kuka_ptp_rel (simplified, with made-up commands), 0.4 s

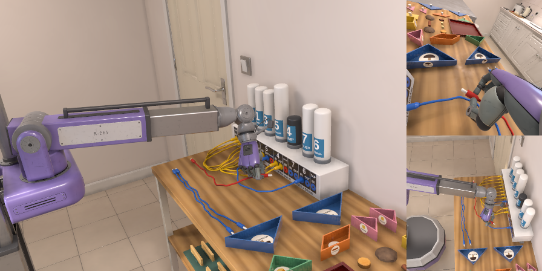R joints 13 84 211 -30 -87 129, 720 -256 83, 32 -5 -95, -68 -71 -19, 0, tips 18 37 104, 19 58 104, 7 33 70, -8 29 63, -17 31 56. Torso joints 707. Base. Camera 52 -1288 767, 38 84 -38, 89 -45 -11

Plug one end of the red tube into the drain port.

PTP_REL {A1 -1.17, A2 -0.60, A3 -18.0, A4 3.92, A5 11.36, A6 -18.74}
SET_thumb({thumb_x 1.7, thumb_y 9.9, thumb_z -9.9})
SET_index({index_x 2.2, index_y -7.4, index_z -8.4})
